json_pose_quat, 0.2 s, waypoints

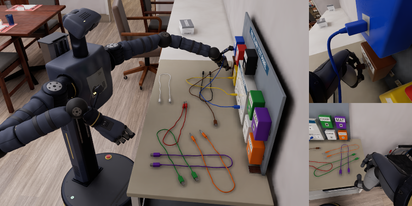R 439 -249 224, 3 50 -86, 100 -7 0, 14, tips 18 26 107, 18 67 108, 6 43 75, -10 40 67, -21 39 59. L 578 762 48, 47 18 -87, 32 -95 -2, 3, tips 15 -36 105, 17 -63 109, 6 -45 63, -10 -43 56, -22 -42 51. Base. Camera 949 -911 941, -40 72 -57, 88 47 -4
{"right": {"position": [0.439, -0.249, 0.224], "rotation": [0.178, -0.707, -0.658, -0.190], "gripper": 0.014, "thumb": [0.018, 0.026, 0.107], "index": [0.018, 0.067, 0.108], "middle": [0.006, 0.043, 0.075], "ring": [-0.010, 0.040, 0.067], "little": [-0.021, 0.039, 0.059]}, "left": {"position": [0.578, 0.762, 0.048], "rotation": [0.050, -0.953, -0.156, -0.254], "gripper": 0.003, "thumb": [0.015, -0.036, 0.105], "index": [0.017, -0.063, 0.109], "middle": [0.006, -0.045, 0.063], "ring": [-0.010, -0.043, 0.056], "little": [-0.022, -0.042, 0.051]}, "base": [0.000, 0.000, 0.000]}

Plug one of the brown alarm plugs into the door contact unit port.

{"right": {"position": [0.441, -0.249, 0.224], "rotation": [0.178, -0.707, -0.657, -0.189], "gripper": 0.015, "index": [0.018, 0.068, 0.108]}, "left": {"position": [0.586, 0.764, 0.048], "rotation": [0.049, -0.953, -0.156, -0.254], "gripper": 0.000, "thumb": [0.023, -0.065, 0.082], "index": [0.027, -0.029, 0.080], "ring": [-0.011, -0.042, 0.056]}}
